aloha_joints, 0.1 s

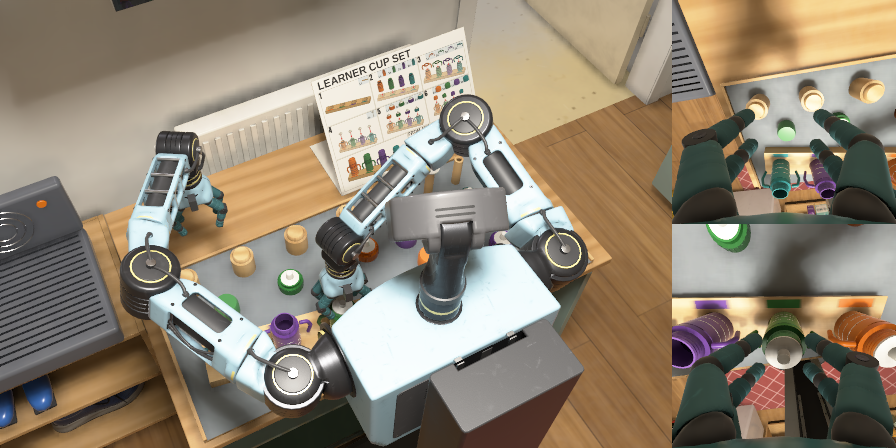R joints 108 5 -112 114 -80 64 23, 301 43 138, 0 0 -100, -17 -99 0, 43, tips 19 -30 131, 19 29 131, -19 30 131, -19 -30 131. L joints 103 35 -108 69 -76 84 -69, 581 239 211, 0 0 -100, -18 -98 0, 60, tips 19 38 131, 19 -38 131, -19 -38 131, -19 38 131. Torso joints 622. Base. Camera -357 349 1403, 54 -24 -81, -45 -89 -3
[1.803, 0.617, -1.887, 1.210, -1.332, 1.470, -1.199, 0.54, 0.019, 0.038, 0.131, 0.019, -0.038, 0.131, -0.019, -0.038, 0.131, -0.019, 0.038, 0.131, 1.892, 0.080, -1.961, 1.985, -1.401, 1.121, 0.401, 0.39, 0.019, -0.030, 0.131, 0.019, 0.029, 0.131, -0.019, 0.030, 0.131, -0.019, -0.030, 0.131, 0.622, 0.000, 0.000, 0.000]

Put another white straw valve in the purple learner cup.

[1.803, 0.617, -1.887, 1.210, -1.332, 1.470, -1.198, 0.54, 0.019, 0.038, 0.131, 0.019, -0.038, 0.131, -0.019, -0.039, 0.131, -0.019, 0.039, 0.131, 1.934, 0.150, -1.921, 2.015, -1.351, 1.166, 0.355, 0.40, 0.019, -0.030, 0.131, 0.019, 0.030, 0.131, -0.019, 0.031, 0.131, -0.019, -0.031, 0.131, 0.622, 0.000, 0.000, 0.000]
